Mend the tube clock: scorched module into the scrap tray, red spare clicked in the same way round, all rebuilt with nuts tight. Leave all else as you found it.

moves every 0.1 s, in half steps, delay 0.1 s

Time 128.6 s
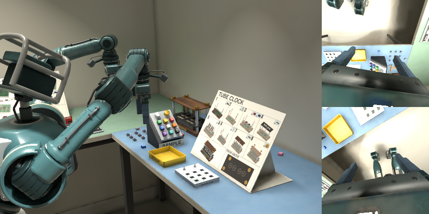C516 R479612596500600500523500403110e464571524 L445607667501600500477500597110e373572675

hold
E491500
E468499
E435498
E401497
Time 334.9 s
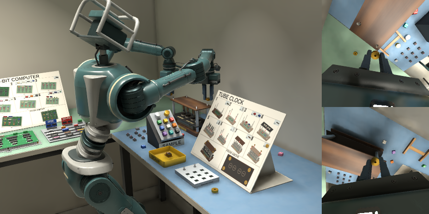C516 R552637735499600500589500455022e530587664 L505637771500600500442500419024e434569786

hold
hold
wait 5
R494500486 L513502490
R490502476 L524504485
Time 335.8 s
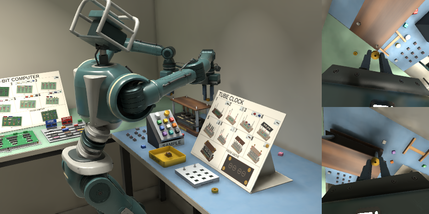C516 R552638735500600500589500455022e530587663 L505637771500600500442500419024e434569786

R492504477 L523504486
R494504489 L513502493
R496504496 L503504497
R499508499 L500508500
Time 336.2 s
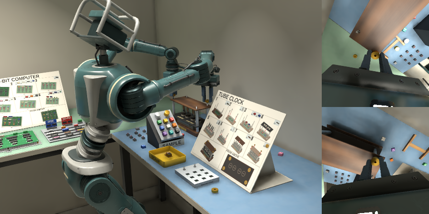C516 R550638731500600500589500455022e534586658 L509637768499600500442500419024e438569785

R501510499 L500510500
R501510501 L500510500
hold
hold
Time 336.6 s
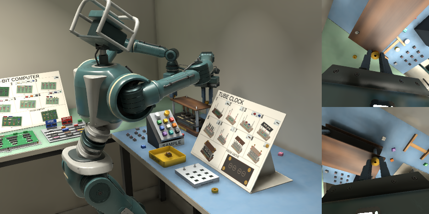C516 R550640731499600500589500455022e534587658 L509639768499600500442500419024e438570785

R500500500
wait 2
R500504500 L500504500
R500506500 L500506500
R500508500 L500508500
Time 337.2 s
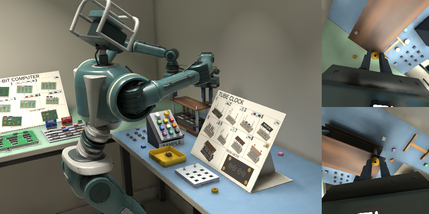C516 R550641731500600500589500455022e534588658 L509640768500600500442500419024e438570785

R501504501500508500500 L500506500501506499500
R501506501500546500500e499494499 L500504500500544500500
R501506501500586500500 L500504500500588500500
R501506501500608500500 L500504500499610501500e497514506
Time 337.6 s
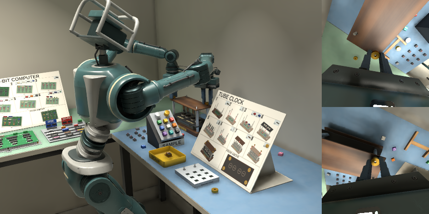C516 R550641731500600500582500443022e534587658 L509640768500600500432500426024e438570785

R501506501500614500500 L500504500499612501500
R501506501500614500500 L500504500499612501500e497514506
R501506501499614501500 L500504500499612501500
R501506501499614501500 L500504500499614501500e499510504
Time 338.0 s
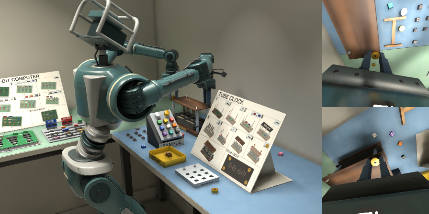C516 R550641731500600500517500401022e534586658 L509640768500600501400500498024e438573787

R501506501499614499500 L500504500497614503500
R501506501499612499500 L501504501497612503500
R501506501500614500500 L501504501499612501500e503512503
R501506501499614501500 L503504500499614501500
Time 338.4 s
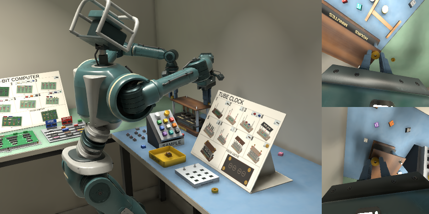C516 R550641731500600500440500420022e533585658 L509640768500600500430500572024e437576788

R503506500499614501490e494488506 L503504500499614501500
R503506500500614500500 L503504500499612501500
R503506500500614500500 L503504500500612500500e500510503
R503506500499614501500 L503504500497614500500
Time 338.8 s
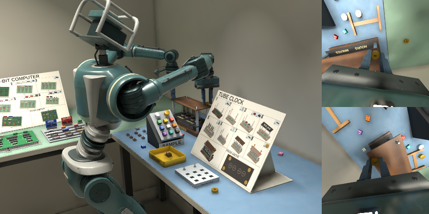C516 R550641731500600500400500490022e533582659 L509640768500600501505499600024e438579788

R503504500499614501500 L503504500497614500500e500510503
R503504500500614500500 L501504499499614501500
R503504500500614500500 L501504499499614501500
R503504500499614501500 L501504499499612501500e501508501
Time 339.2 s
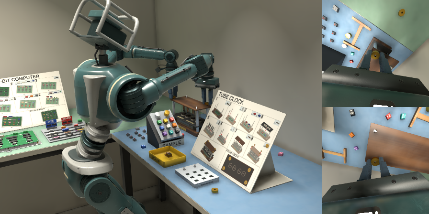C516 R550641731500600500425500566022e532581659 L509640769500600501577499564023e437580789

R501504499499614501500 L503504497497612503500
R501504499500614500500 L503504497497614503500e503504500
R501504499500614500500 L503504497499614501500
R501504499500614500500 L501504499499614501500
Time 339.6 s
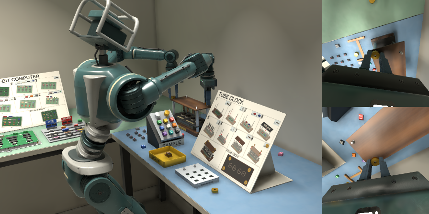C516 R550641731500600501508499600022e531578659 L509641769500600501597500477023e437582789

R501504499499612501500 L501504499499614501500e501508501
R501504499499612501500 L501502499499612501500
R501504499499614499500 L500502497499612501500
R500502500497614500500 L500502497499614501500e503506500
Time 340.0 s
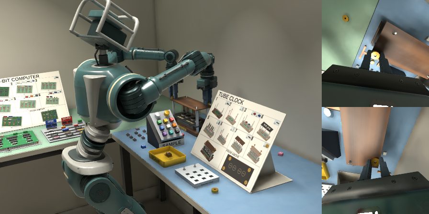C516 R550641731500600501579500562022e530576659 L509641769500600501549500413023e438584790

R500504500499606501510e487486510 L500502497499606501510
R501502499500568500500 L500502497499566501509
R500502500 L501502499499526501500
R500500500
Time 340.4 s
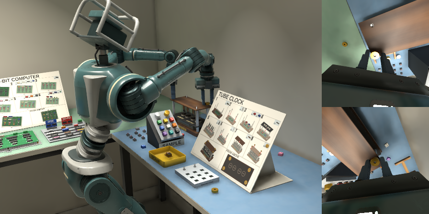C516 R550642731500600500600500507032e528574660 L509641768500600500492500400032e438585790

hold
R500500500
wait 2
R500500500500456500500 L499500501501454499500
R500500500500410500500 L499500501501408499500
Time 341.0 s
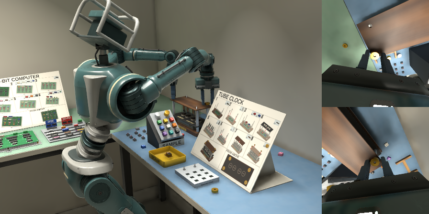C516 R550642731500600500600500506032e528574660 L509641768500600500490500400032e438585790

R500500500500388500500 L501500501500388500500e499490499
R499500501500386500500 L501500501500386500500
R500500500500388500500 L500500500503388500500
R500500500500388500500 L499500499503388500500e499492499
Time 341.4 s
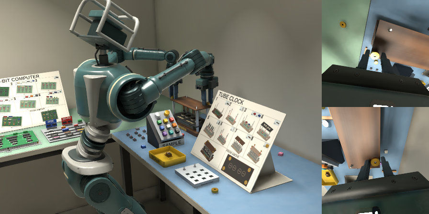C516 R550642731500600500570500571032e530576660 L510641768500600500560500420032e438584790

R500502500500388500500 L500500500500388500500
R500500500500388500500 L500500500500386500500
R501500501503388500500 L500502500500386500500e500490497
R500500500501386501500 L500500500501388499500
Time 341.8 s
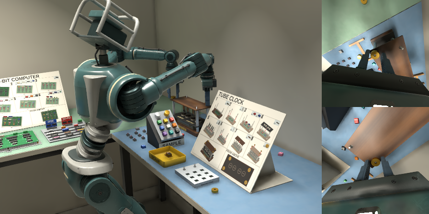C516 R550642731500600500496500600032e531579659 L509641768500600500599500490032e438583789

R499500499500386500500 L500498500501388499500
R500500500501388499500 L499500501500388500500e500488497
R500502500500388500500 L500500500500386500500
R500500500500388500500 L501498499503388500500
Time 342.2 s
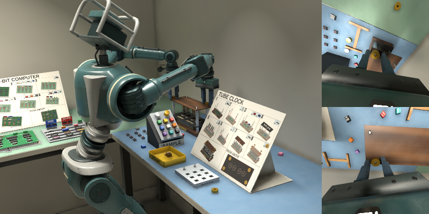C516 R550642731500600500423500564032e532581658 L509641769500600500575500566032e437580789

R499500501500386500500 L500500500501388501500e503492497
R500500500500386500500 L499500501500388500500
R500500500500388500500 L500500500501386499500e500490497
R500500500501388501500 L500500500501388499500
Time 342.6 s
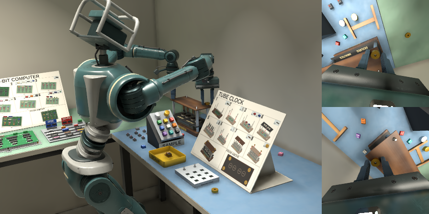C516 R550642731500600500401500487032e533583658 L509641769500600500502500600032e438579788

R500500500501388501500 L500500500501388499500e501488496
R501500501500388500500 L499500501500386500500
R499500501501388499500 L500500500500386500500e500484494
R499500501500386500500 L500500500501388499500
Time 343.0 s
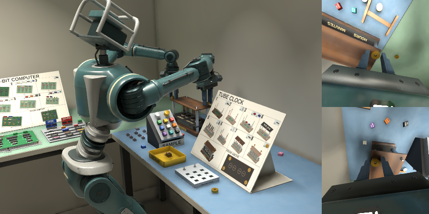C516 R550642731500600500442500419032e534585658 L509641769500600500428500569032e438576788

R501500499500386500500 L500498500501388499500
R500500500500388500500e500500500 L500500500500388500500e501486496
R500500500500388500500 L500500500500388500500
R499500501500388500500 L500500500501388499500
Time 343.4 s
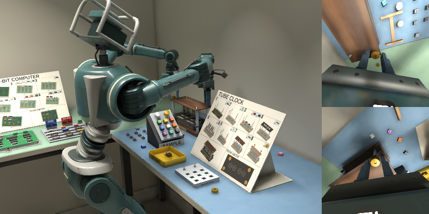C516 R550642731500600500521500402032e534586658 L509641769500600500400500494032e438573787

R499500501501388501500 L499502501501386499500e500486494
R500500500501394501500 L500500500501394499500
R501500499500432500500 L501498499500434500500
L500500500500476500500
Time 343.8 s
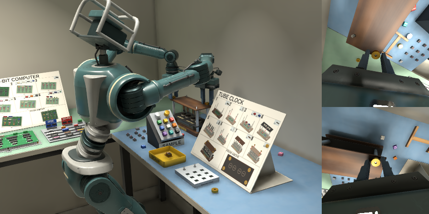C516 R550642731499600500588501453032e534588658 L509641768500600500441500420032e438570785

L499500501500496500500
R500500500500500500500
hold
hold
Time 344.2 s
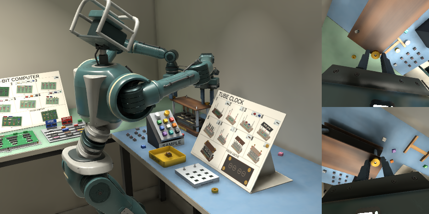C516 R550642731500600500590500457032e534588658 L509641769500600500444500417032e438570785

R500500500500546500482 L501500501500546500482
R500500500500592500500 L500500500500592500500e500508503
R500500500500612500500 L500502500499612501500
R500500500500614500500 L500500500499612501500
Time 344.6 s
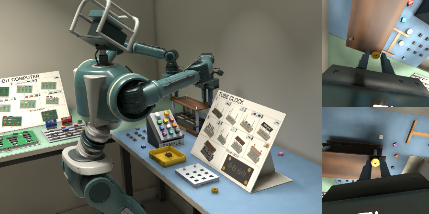C516 R550642731500600500565500424022e534587658 L509641769500600500415500447032e438571786

R500500500500614500500 L500500500499612501500e500514506
R500500500500612500500 L500500500500612500500
R500500500499612501500 L501500499500614500500
R500500500499614501500e496488504 L500502500499614501500e500510503
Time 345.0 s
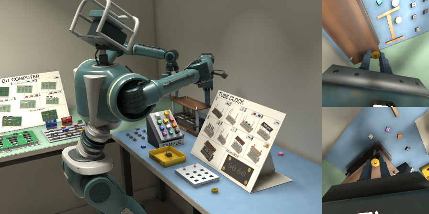C516 R550642731500600501488501401022e534586658 L509641769500600501404500527024e438574787

R500500500500614500500 L500502500499612501500
R500500500499612499500 L500502500499612501500
R500500500499612501500 L500502500499614501500e500510503
R500500500499614501500 L500502500499614501500
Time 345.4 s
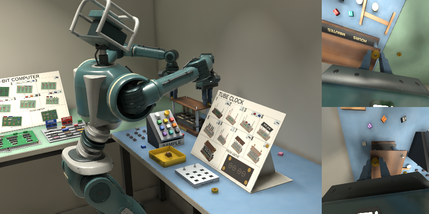C516 R550642731500600500413500451022e533584658 L509641769500600500464500593024e437577788

R500500500499614501500 L500502500499612501500
R500500500499614501500 L500502500499612501500e500508503
R501500501500612500500 L500502500499614501500
R501500501500612500500 L500502500499614501500
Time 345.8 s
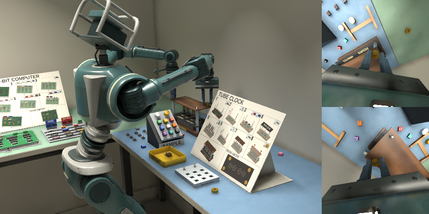C516 R550642731500600500402500521022e533583658 L509641768500600501535499594024e437579788

R501500501499614501500 L499502501499612501500e499506501
R501500501499614501500 L499502501499612501500
R501500501500614500500 L500502500499614501500
R501500501499612499500e491484506 L500502500497614503500
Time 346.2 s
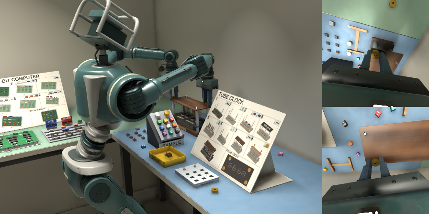C516 R550642731500600500449500586022e532581659 L509641768501600501593499538024e437581789

R501500501499612499500 L501502501499612504500
R501500501500614500500 L501502501500612503500e503504500
R500500500500614500500 L501502501499614501500
R500500500500612500500 L501502501499614501500
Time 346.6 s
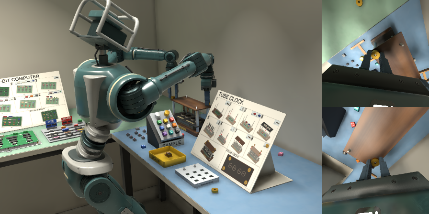C516 R550642731500600501529500596022e531578659 L509641768500600500590500457024e437583789

R501500501499612501500 L501502501500614500500e499504501
R501500501499612501500 L501502501500612500500
R500500500499614501500 L501502501500612500500
R500500500499606501500 L501502501499606501500e499506501
